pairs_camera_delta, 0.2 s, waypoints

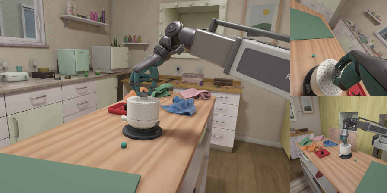R -5 -16 693, -4 97 23, -98 0 -19, 23, tips 15 28 122, 24 67 123, 6 67 122, -8 30 75, -17 31 67. Base. Camera 284, 3 -98 -22

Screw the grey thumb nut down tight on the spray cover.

position x=+0 y=+0 z=+0 rotation rx=-1.0 ry=+16.7 rz=+3.5 grip=-14 thumb thumb_x=+0 thumb_y=+5 thumb_z=-1 index index_x=+0 index_y=-1 index_z=+0 middle middle_x=+0 middle_y=-1 middle_z=+1 ring ring_x=+0 ring_y=-1 ring_z=-3 little little_x=+1 little_y=+0 little_z=-2 | base forward=+1 left=+0 turn_left=+0.0
